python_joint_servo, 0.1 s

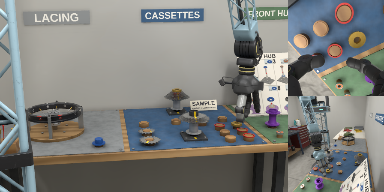R joints -11 82 11 72 -23 28 -10, 763 231 62, -1 0 -100, 73 68 -1, 45, tips 0 -36 160, 30 122 158, 0 32 160, -30 121 161. Torso joints 925. Base. Camera -48 -920 489, 32 92 -24, 94 -33 -2
arm.servo_j([-0.192, 1.435, 0.196, 1.261, -0.407, 0.497, -0.167])
arm.gripper.move(0.045)
arm.move_thumb(0.000, -0.036, 0.160)
arm.move_index(0.030, 0.122, 0.158)
arm.move_middle(0.000, 0.032, 0.160)
arm.move_ring(-0.030, 0.121, 0.161)
torso.move(0.925)
base.move(0.000, 0.000, 0.000)

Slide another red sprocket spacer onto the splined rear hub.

arm.servo_j([-0.198, 1.472, 0.194, 1.237, -0.441, 0.473, -0.136])
arm.gripper.move(0.046)
arm.move_thumb(0.000, -0.036, 0.158)
arm.move_index(0.030, 0.125, 0.157)
arm.move_middle(0.000, 0.034, 0.160)
arm.move_ring(-0.030, 0.124, 0.157)
torso.move(0.927)
